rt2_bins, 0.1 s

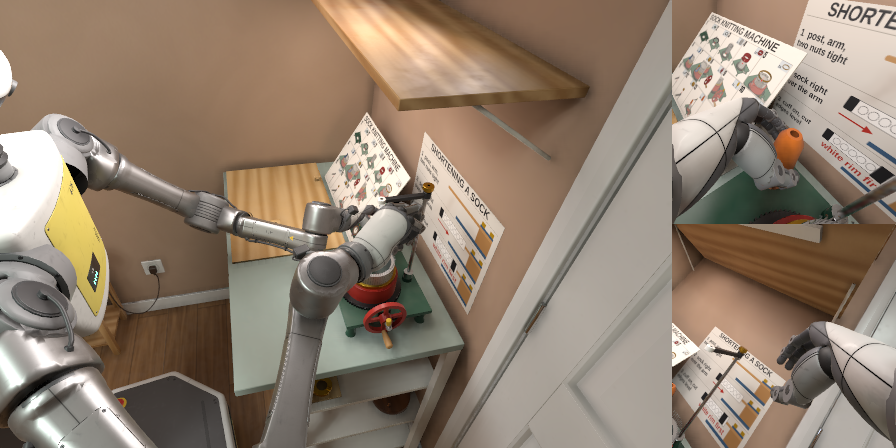R 679 -199 404, 71 29 -64, 60 24 77, 35, tips 14 25 134, 25 77 135, 7 76 135, -11 44 71. L 818 62 132, 65 -48 -59, -60 -80 -1, 57, tips 13 -14 134, 26 -87 135, 7 -88 135, -11 -44 67. Base. Camera 345 -651 898, 30 69 -66, 93 -37 4

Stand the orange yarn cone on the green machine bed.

0 128 128 128 128 128 128 168 128 128 128 128 128 128 128 128 128 128 128 128 128 129 128 128 128 128 116 128 128 128 128 128 128 128 128 128 128 128 128 128 128 128
